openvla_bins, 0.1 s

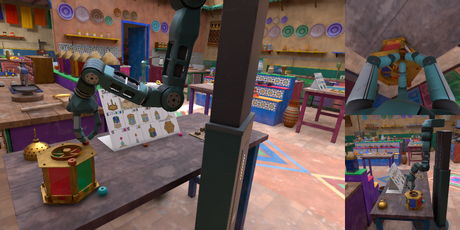R -311 76 729, -5 96 28, 84 20 -51, 16, tips 0 -16 152, 13 8 152, -14 8 153. Base. Camera 466, 6 -96 -29

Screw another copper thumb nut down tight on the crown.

128 130 129 131 91 117 26 128 128 128 128 128 128 128 128 128 128 128 128
